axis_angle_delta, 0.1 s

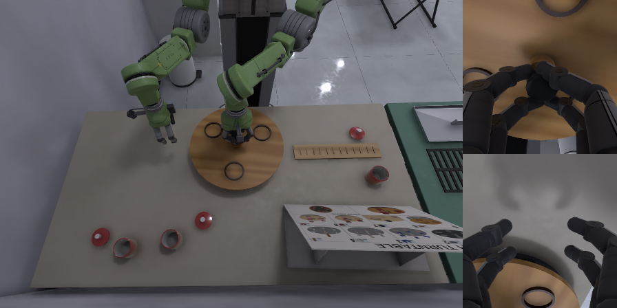R 410 -318 94, 0 0 -100, -98 -19 0, 61, tips 18 -38 146, 18 39 146, -18 38 147, -18 -38 146. L 444 -74 106, 0 0 -100, 10 -100 -1, 1, tips 23 3 142, 18 -14 145, -18 -1 141, -18 11 144. Base. Camera 829 -74 774, -43 -3 -90, 0 100 -3

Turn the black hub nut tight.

right position: 0.0 0.0 0.0; gripper: 6.1; thumb: 0.0 0.0 0.0; index: 0.0 0.0 0.0; middle: 0.0 0.0 0.0; ring: 0.0 0.0 0.0
left position: 0.2 -0.2 0.4; rotation: -0.30 -0.12 -0.95 1.0; gripper: 0.0; thumb: -0.5 0.0 -0.1; index: 0.0 2.0 -0.9; middle: 0.0 0.5 -0.4; ring: 0.0 -1.6 -0.7
base: 0.0 0.0 0.0
